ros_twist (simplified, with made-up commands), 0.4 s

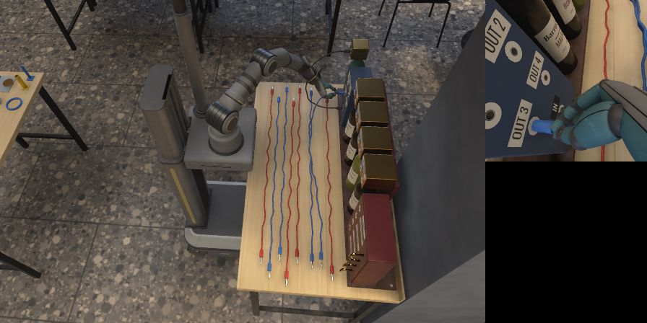R 535 343 140, 87 28 -40, 0 -82 -57, 0, tips 11 36 104, 18 39 103, 3 41 105. Base. Camera 271 -875 1476, -9 52 -85, 100 8 -5

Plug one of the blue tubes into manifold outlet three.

twist: {linear: {x: 0.000, y: 0.000, z: 0.000}, angular: {x: 0.00, y: 0.00, z: 0.00}}
gripper: {position: 0.012}
thumb: {thumb_x: -0.001, thumb_y: -0.051, thumb_z: 0.010}
index: {index_x: 0.003, index_y: 0.039, index_z: 0.007}
middle: {middle_x: -0.001, middle_y: 0.039, middle_z: 0.008}
cmd_vel: {linear: {x: -0.001, y: 0.000}, angular: {z: 0.001}}
